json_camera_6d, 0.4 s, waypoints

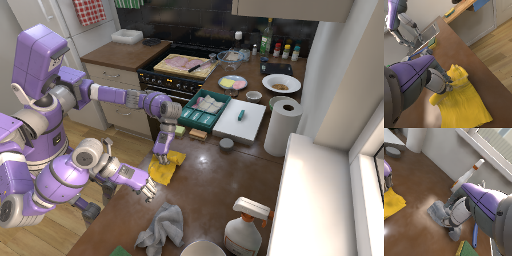R -158 210 712, 13 76 64, 97 3 -24, 29, tips 15 25 125, 21 69 125, 4 69 125, -13 69 122. L -124 138 925, 6 76 64, 35 -62 70, 0, tips 12 -38 125, 21 -50 126, 3 -50 126, -12 -47 121. Base. Camera 754, -5 -75 -66
{"right": {"position": [-0.158, 0.210, 0.712], "rotation": [0.202, -0.653, 0.730, 0.970, 0.032, -0.240], "gripper": 0.029, "thumb": [0.015, 0.025, 0.125], "index": [0.021, 0.069, 0.125], "middle": [0.004, 0.069, 0.125], "ring": [-0.013, 0.069, 0.122]}, "left": {"position": [-0.124, 0.138, 0.925], "rotation": [-0.934, -0.188, 0.305, 0.353, -0.619, 0.702], "gripper": 0.000, "thumb": [0.012, -0.038, 0.125], "index": [0.021, -0.050, 0.126], "middle": [0.003, -0.050, 0.126], "ring": [-0.012, -0.047, 0.121]}, "base": [0.000, 0.000, 0.000]}

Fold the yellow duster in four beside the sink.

{"right": {"position": [-0.158, 0.210, 0.712], "rotation": [0.202, -0.653, 0.730, 0.970, 0.032, -0.240], "gripper": 0.029, "thumb": [0.015, 0.024, 0.125], "index": [0.021, 0.069, 0.125], "middle": [0.004, 0.069, 0.126], "ring": [-0.012, 0.069, 0.122]}, "left": {"position": [-0.126, 0.115, 0.898], "rotation": [-0.934, -0.189, 0.303, 0.353, -0.623, 0.698], "gripper": 0.000, "thumb": [0.021, -0.078, 0.102], "index": [0.019, -0.025, 0.113], "middle": [0.005, -0.036, 0.118], "ring": [-0.012, -0.047, 0.122]}, "base": [0.001, 0.000, 0.000]}
